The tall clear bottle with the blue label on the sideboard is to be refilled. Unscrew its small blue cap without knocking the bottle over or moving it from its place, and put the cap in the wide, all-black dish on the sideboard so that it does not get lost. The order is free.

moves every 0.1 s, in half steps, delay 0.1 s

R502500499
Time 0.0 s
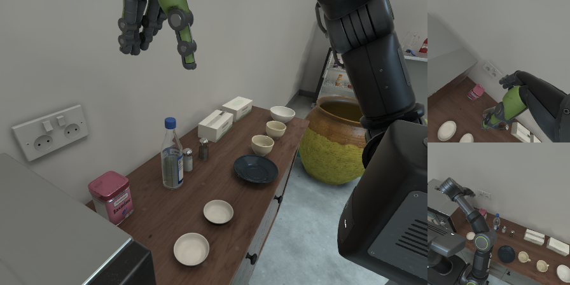C533 R481517332500600500413500550083t516498613i525600610m507602614r489602610l471598591e562504362

Rt506503501i500503499m500501500
Rt532522500i501508497m500508498r500503499
R499498498t551547488i502520488m499521491r498513494l497504498
Rt546568470i503526481m499527486r496521487l494508495
Rt514574458i503523481m498525484r494525481l490513489
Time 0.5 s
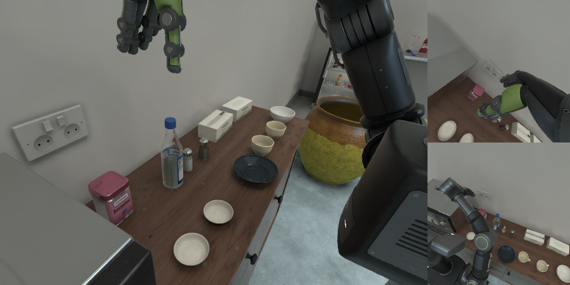C533 R481517332500600500413500550077t546516614i526608606m506611612r488606608l470598590e562504362

Rt490555466m499515489l490513487
Ri501505495m499510491r497511490l494506494
Ri500501499m500505495r498506494l497502497
Ri499486508m500494504r499500499
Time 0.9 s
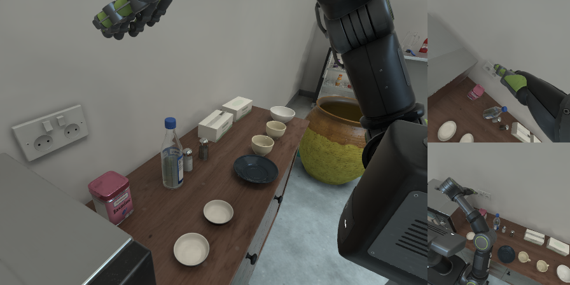C533 R481517331500600500413500550027t562589572i528628591m505636596r483628593l460612579e562504361

Rt500499501i498468509m500472512r501484508l501493505
Rt502497502i498459502m500456508r503463510l503478508
Ri499469495m500459499r503457501l505466503
Rt504496502m500475494r502469497l504469497
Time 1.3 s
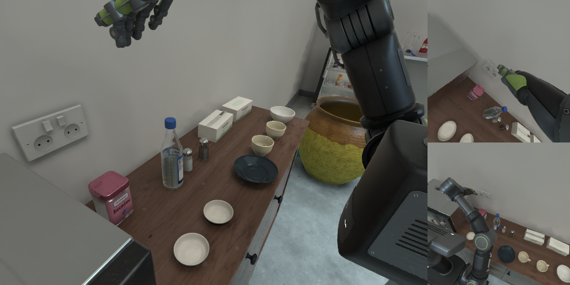C533 R481517331500600500413500550005t558591571i527605601m505620604r483619598l460606584e562504361

Rt503497502i500494497
Rm500496498r500495497
Ri499498499m500497499r500496497l501496497
R498506513501500502500i499487493m500485492r501485491l502487492
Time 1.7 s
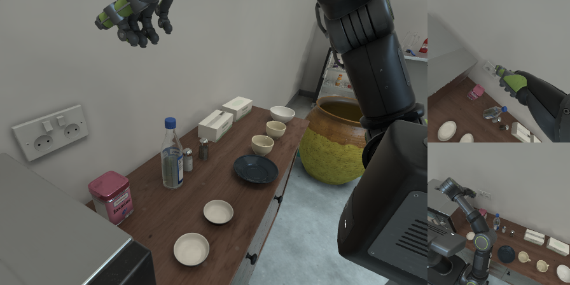C533 R481517332500600500413500550000t561587573i526581595m505586600r485581597l464572584e562504361

R491516533503500505500i499482487m500480487r501481486l502484487
R483530563505498509500i500496498m500496498r500496498l500497498
R476542586506498515500t498501500i500498498m500497498r500498498l500498499
R472550599509496520500t497502499i500498498m500497498r500498498l500499499
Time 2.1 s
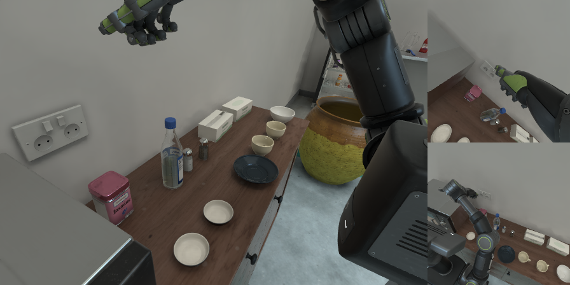C533 R479520338497600502413496549000t562587574i525567586m505570590r486565586l466558575e564505367

R472554599512496525500t496502499i500497497m500496497r500497498l501498498
R473556597515496530500i500497497m501496497r500497497l501498498
R473558594516496535500t496501499i500497497m501497497r500497497l500498498
R477556587516496535500t496502499m500497497r500497497
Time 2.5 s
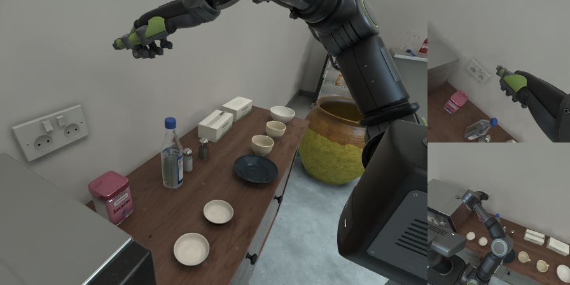C533 R473530358480598510414478546000t558589573i525566585m505568589r486564585l467558575e570510383

R478556582517496537500l500499499
R482554573518494538500t497501500i500498498m500498498r500499499l500499499
R484554565519494537500r500499499
R485552557518494536500r500499499
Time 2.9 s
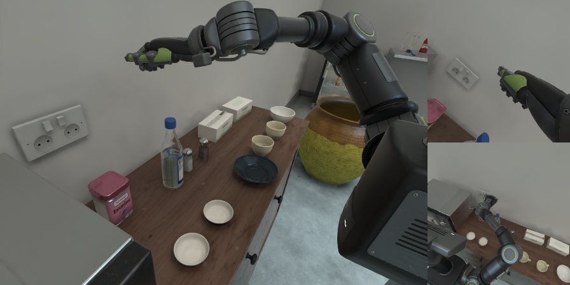C533 R468541375456588519421452539000t554590572i525563582m505565586r486561582l467556573e579517394

R486554552517496537500i500499499m500499499r500499499
R488552546518496538500
R487554542518496538500m500499499e501570534
R490554534518494536500t507497501r500499498l500498497
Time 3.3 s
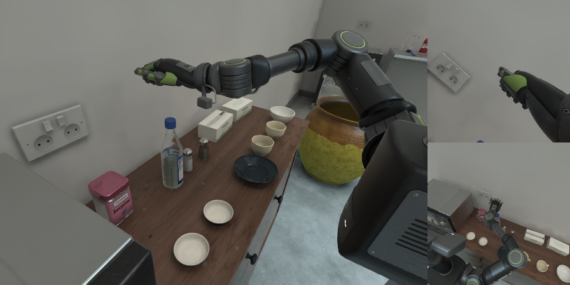C533 R465552387435571527435430530000t553591572i525562580m506564585r486560581l467556572e582527401

R493554527515496530500
R496546516511498524500t507497501r500499499
R498538508507498517500t504498501
R498526501
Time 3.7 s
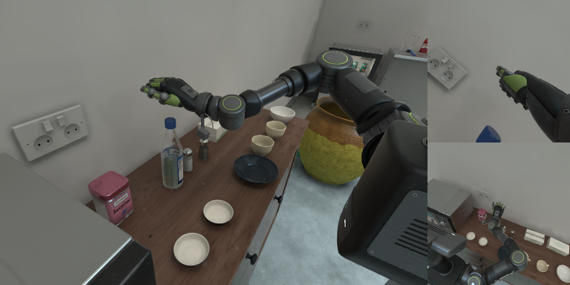C533 R463562393422554531450416520000t559588573i525561580m506563584r486559579l467554569e581539406

R500512500502500503500
hold
hold
hold
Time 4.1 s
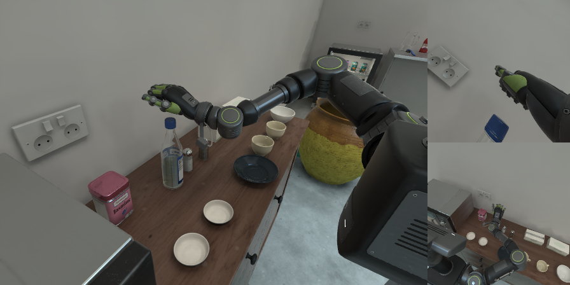C533 R463566393419550531453414518000t561587574i525561580m506563584r486559580l467554569e580541406

hold
hold
R500496496
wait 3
R494512490
R491530484
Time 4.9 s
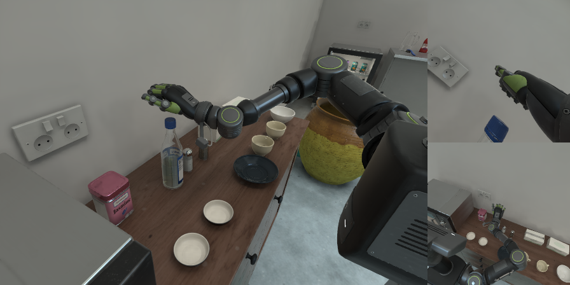C533 R463566393419550531453414518000t561587574i525561580m506563584r486559580l467554569e580541406

R488550484
R491558489
R495554491
R499542494r500500499
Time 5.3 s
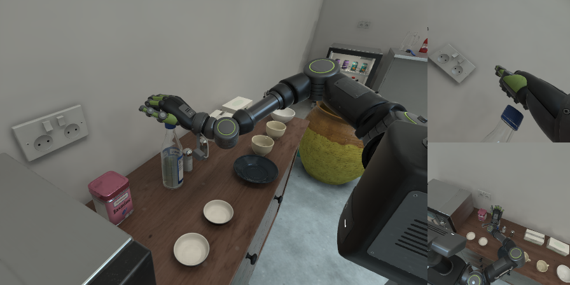C533 R461574391419550531453414518000t561587574i525561580m506563584r486559580l467554569e575544405

R501530497i500500499m500499499
R501524497t499501499i500499499r500499499
R499522498t498501499i500499499m500499499r500499499l500500499
R497522499t497502499i500499498m500499498r500499498
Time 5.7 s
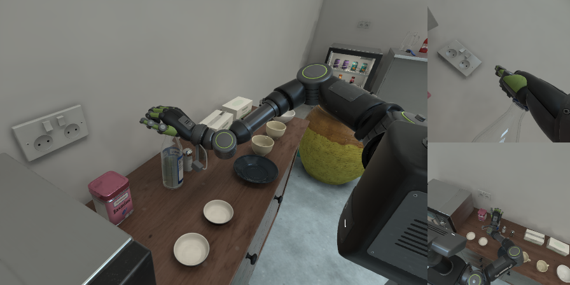C533 R461581390419550531453413518000t561587574i525561579m506562583r486559579l467554569e572547405

R498528501t496502499i500499498m500498498r500499498e496520500
R497534502t496502499i500498498m500498497r500499498l500499499
R495538503t496502499i500498498m500498497r500499498
R492542502t496501500i500499498r500499498
